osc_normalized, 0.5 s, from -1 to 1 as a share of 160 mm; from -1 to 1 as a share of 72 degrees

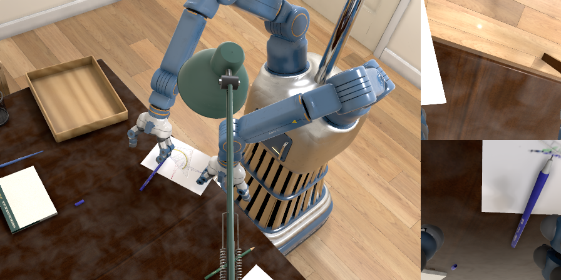R 616 -121 58, 39 19 -90, -39 92 2, 78, tips 0 -51 116, 16 50 117, -15 50 117. L 511 113 57, -3 6 -100, -39 92 7, 115, tips 0 72 116, 15 -71 118, -15 -71 118. Camera 1138 578 1175, -48 -42 -77, -76 63 13

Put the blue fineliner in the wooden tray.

[0.002, 0.127, -0.013, 0.037, 0.188, 0.026, 0.16, 0.000, 0.106, -0.053, 0.001, -0.105, -0.050, 0.000, -0.106, -0.050, 0.000, 0.000, 0.000, 0.000, 0.000, 0.000, -1.00, 0.000, 0.000, 0.000, 0.000, 0.000, 0.000, 0.000, 0.000, 0.000]
